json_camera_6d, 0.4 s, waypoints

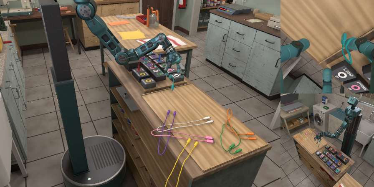R 233 -120 1447, 26 83 50, -60 -26 75, 71, tips 0 -43 151, 38 22 151, -38 22 151. Base. Camera 1717, 1 -84 -54
{"arm": {"position": [0.233, -0.120, 1.447], "rotation": [-0.754, 0.499, -0.428, -0.603, -0.264, 0.753], "gripper": 0.071, "thumb": [0.000, -0.043, 0.151], "index": [0.038, 0.022, 0.151], "middle": [-0.038, 0.022, 0.151]}, "base": [0.000, 0.000, 0.000]}

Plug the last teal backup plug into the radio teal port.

{"arm": {"position": [0.258, -0.097, 1.474], "rotation": [-0.755, 0.490, -0.435, -0.607, -0.272, 0.747], "gripper": 0.075, "thumb": [0.000, -0.045, 0.152], "index": [0.040, 0.023, 0.153], "middle": [-0.040, 0.023, 0.152]}, "base": [0.000, 0.000, 0.000]}
